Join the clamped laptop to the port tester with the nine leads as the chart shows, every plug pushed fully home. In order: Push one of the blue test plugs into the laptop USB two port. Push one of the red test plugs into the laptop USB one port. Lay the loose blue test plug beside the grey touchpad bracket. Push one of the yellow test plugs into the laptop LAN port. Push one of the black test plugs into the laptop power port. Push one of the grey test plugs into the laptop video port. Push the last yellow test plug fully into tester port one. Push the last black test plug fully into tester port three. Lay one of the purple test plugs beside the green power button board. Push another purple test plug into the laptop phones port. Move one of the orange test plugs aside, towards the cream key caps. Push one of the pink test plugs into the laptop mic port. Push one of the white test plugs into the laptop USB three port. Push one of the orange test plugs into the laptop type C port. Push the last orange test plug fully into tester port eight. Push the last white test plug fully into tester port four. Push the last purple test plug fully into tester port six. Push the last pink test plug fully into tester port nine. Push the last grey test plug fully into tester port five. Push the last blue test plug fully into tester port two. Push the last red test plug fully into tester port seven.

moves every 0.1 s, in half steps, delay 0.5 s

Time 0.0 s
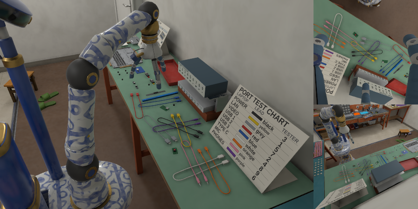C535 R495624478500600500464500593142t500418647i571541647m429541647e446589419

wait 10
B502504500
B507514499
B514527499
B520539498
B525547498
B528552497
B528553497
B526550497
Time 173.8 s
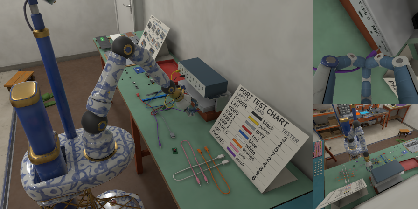C535 R549715538557579523566472430000t500492633i505504632m492506634e465603503

R493494502
hold
R500498500499500502500
R500498500
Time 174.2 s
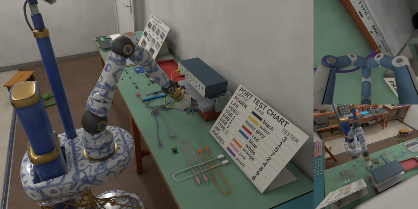C535 R548715539557579523566473430000t500492633i505504632m492506634e465603503

hold
hold
R504500501
R509502502
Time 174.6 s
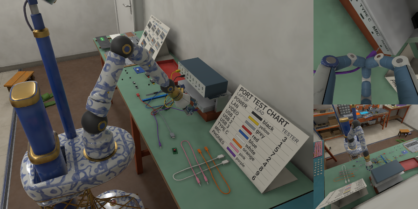C535 R547714539556579523565475428000t500492633i505504632m492506634e464602502

R510504500500500497500
R508506499
R507504501500500500500
R510500503
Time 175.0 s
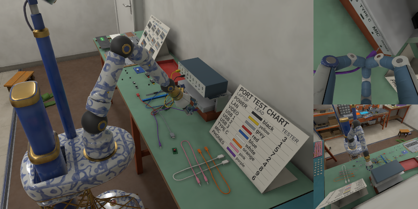C535 R547714539556580523565475428000t500492633i505504632m492506634e464602502

R512498504t500517486i482489482m521486478
R513498505t500519484i480488479m523485475
R516500505t500520482i478487476m525484472
R515500504
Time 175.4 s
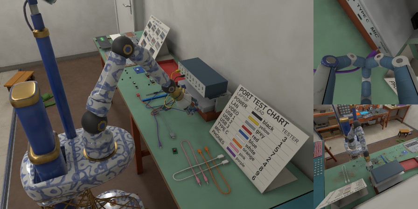C535 R549714539556579523565474428000t500492633i505504632m492506634e465603503

R516498505
R519498508
R500500500
hold
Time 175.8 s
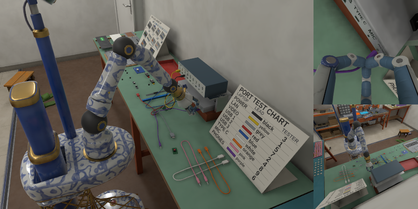C535 R550714540556580523565475428000t500492633i505504632m492506634e466603503

R500502500
hold
hold
hold
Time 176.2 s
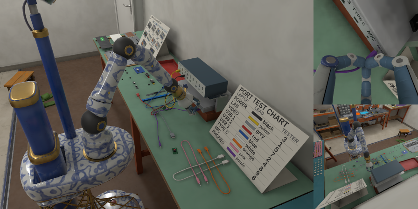C535 R551714540555580522565475429000t500492633i505504631m492506634e467604503

R498498499
R497498498
Rt500519483i479487478m524485474
Ri479487477m524484473
R496500499t500520482i478486476m525484472
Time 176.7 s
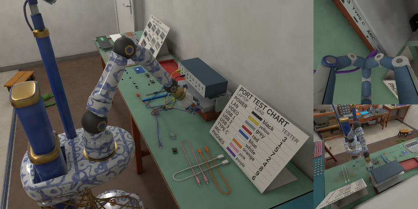C535 R551714540556580523565475428000t500493633i505504632m492506634e466604503

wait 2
R497502498
R498504496499500502500
R501502496
R506502499
R509500502t500519484i479487478m524484474
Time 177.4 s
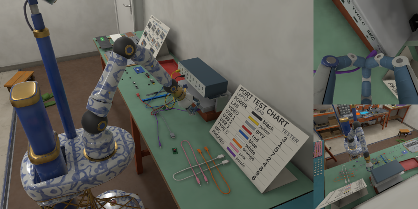C535 R551714540556579523565475428000t500493633i505504632m493506634e466603503

R512500504t500516487i482489483m520486479
R515500507t500518485i480488480m522485476
R518500506t500520483i479487477m524484473
R518500506t500521482i478486476m525484472
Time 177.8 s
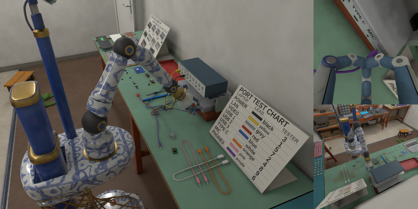C535 R551715540556580523565475428000t500493633i505504632m493506634e466604503

R522500507
R502502501500500500500
hold
hold
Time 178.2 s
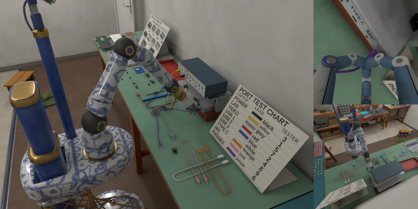C535 R552715540556580522565475429000t500493633i505504632m493506634e467604504

R504500501
hold
hold
R503500500501500498500
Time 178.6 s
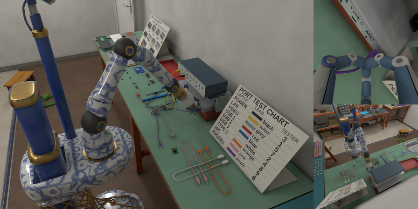C535 R552715540555580522565475429000t500493634i505504632m493506634e467604503

R498500499
hold
Rt500519483i479487478m524484474
Rt500520483i478486477m524484473
Rt500520481i477486475m525483471
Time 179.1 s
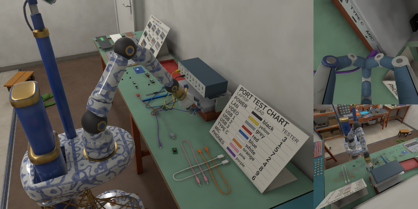C535 R552715540555580522565475429000t500493634i505504632m493506634e467604504

hold
R504502501
R508502503
R512500504
R515500507
R518500506
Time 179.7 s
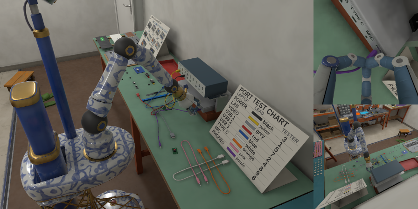C535 R552715540556580523565475428000t500493634i505504632m493506634e467604503

R522500507t500521482
R503500500500500500500
hold
R502504501
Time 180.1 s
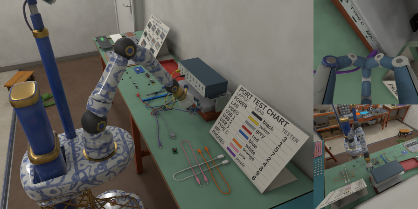C535 R552715540556580522565475429000t500493634i505504632m492506634e467604503

hold
hold
hold
R503500500
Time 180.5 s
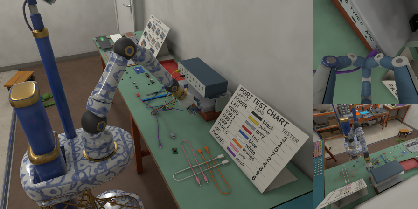C535 R552715540555580522565475429000t500493634i505504632m493506634e467604503

R501500498
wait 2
Rt500519483i480487478m523485474
Rt500509491i489493489m514490486
Rt500498497i501500498m501498495
Rt500494499i506503501m496501498
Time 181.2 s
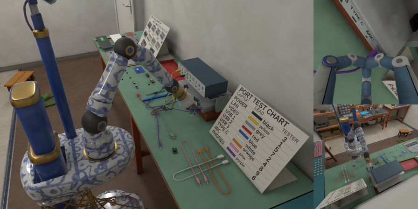C535 R552715540556580522565475429000t500493634i505504632m493506634e467604503

Rt500494499i507504501m495501498
R497500500t500494500m495501500
Rt500498500i503502501m498501501
hold
R500494500t500501501
R497484498i501500501
